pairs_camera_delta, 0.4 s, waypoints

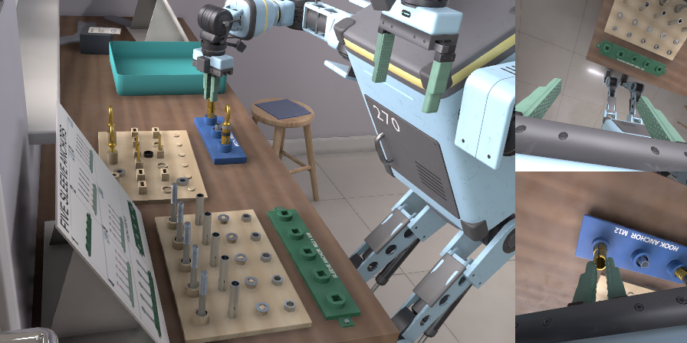R -129 -209 1609, -9 88 47, 72 38 -58, 14. L 210 -119 838, -9 88 47, -41 -46 79, 110. Base. Camera 689, 9 -88 -47

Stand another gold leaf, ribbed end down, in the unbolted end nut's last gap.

R: position x=+0 y=+0 z=+0 rotation rx=+0.0 ry=+0.0 rz=+0.1 grip=+11 | base forward=+0 left=+0 turn_left=+0.0
